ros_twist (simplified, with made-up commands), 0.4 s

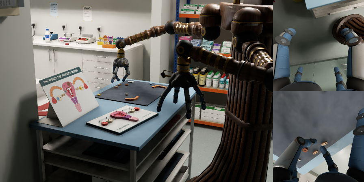R 622 -703 87, 0 1 -100, 82 -57 -1, 21, tips 0 -20 179, 146 0 157, 0 20 179, -145 0 158. L 479 430 235, 0 0 -100, -2 -100 0, 195, tips 0 110 179, 110 0 179, 0 -110 179, -110 0 179. Base. Camera 964 1904 774, -17 -94 -29, -98 17 1

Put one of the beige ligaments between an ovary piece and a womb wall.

right_twist: {linear: {x: -0.005, y: -0.200, z: -0.036}, angular: {x: 0.01, y: 0.01, z: -0.12}}
right_gripper: {position: 0.021}
right_thumb: {thumb_x: 0.000, thumb_y: 0.000, thumb_z: 0.000}
right_index: {index_x: 0.000, index_y: 0.000, index_z: 0.000}
right_middle: {middle_x: 0.000, middle_y: 0.000, middle_z: 0.000}
right_ring: {ring_x: 0.000, ring_y: 0.000, ring_z: 0.000}
left_twist: {linear: {x: 0.000, y: -0.001, z: 0.000}, angular: {x: 0.00, y: 0.00, z: 0.00}}
left_gripper: {position: 0.195}
left_thumb: {thumb_x: 0.000, thumb_y: 0.000, thumb_z: 0.000}
left_index: {index_x: 0.000, index_y: 0.000, index_z: 0.000}
left_middle: {middle_x: 0.000, middle_y: 0.000, middle_z: 0.000}
left_ring: {ring_x: 0.000, ring_y: 0.000, ring_z: 0.000}
cmd_vel: {linear: {x: 0.000, y: 0.000}, angular: {z: 0.000}}
